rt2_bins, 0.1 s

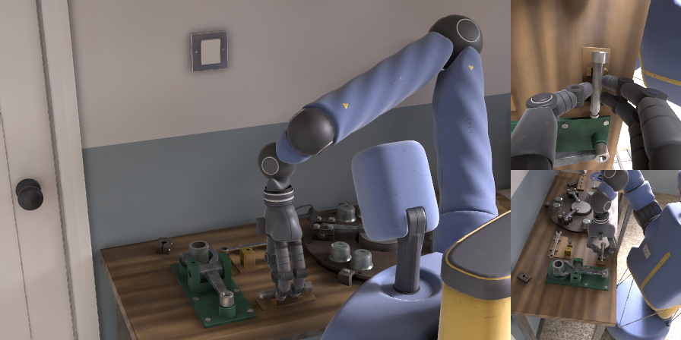R 395 -74 32, -14 7 -99, -90 40 16, 11, tips 0 -16 176, 15 18 177, -15 17 179. Camera -588 951 877, 67 -64 -38, -70 -72 -1

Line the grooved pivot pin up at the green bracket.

0 128 128 129 128 128 128 255 128 125 129 128 130 129 128 129 128
